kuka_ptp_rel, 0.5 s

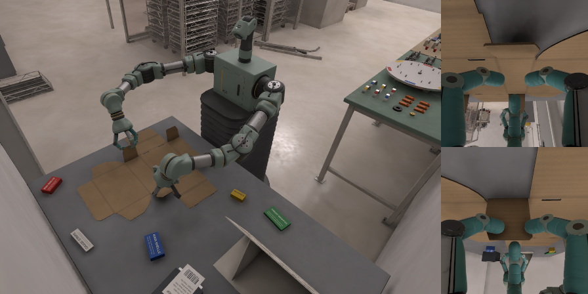R joints 84 31 -87 63 -91 83 36, 633 -138 66, 4 53 -85, -84 48 26, 32, tips 0 -24 133, 21 12 132, -21 12 132. L joints 77 21 -62 46 -119 107 13, 653 137 66, -3 -51 -86, 89 37 -25, 32, tips 0 24 133, 21 -12 133, -21 -12 132. Torso joints 288. Base. Camera 1033 838 976, -54 -51 -67, -72 69 5

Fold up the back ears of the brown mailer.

R: PTP_REL {A1 0.02, A2 0.09, A3 0.01, A4 0.21, A5 -0.02, A6 -0.03, A7 0.15}
R: GRIP(31.9)
R: SET_index({index_x -0.8, index_y -0.2, index_z 1.0})
L: GRIP(31.7)
